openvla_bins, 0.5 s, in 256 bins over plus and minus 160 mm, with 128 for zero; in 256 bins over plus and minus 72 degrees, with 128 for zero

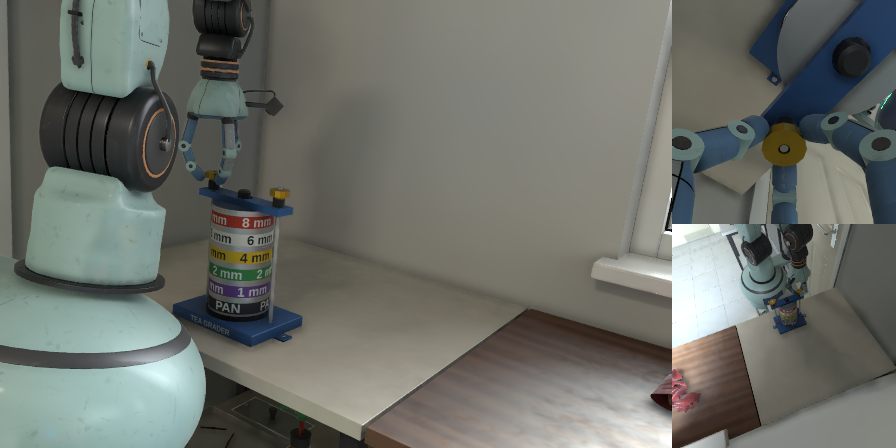R -197 -84 1052, -9 97 24, -44 18 -88, 26, tips 0 -20 147, 18 10 147, -19 11 147. Base. Camera 1168, 10 -97 -23

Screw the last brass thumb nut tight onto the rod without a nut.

128 128 128 119 222 151 14 128 138 124 116 122 121 141 120 121 128 128 128
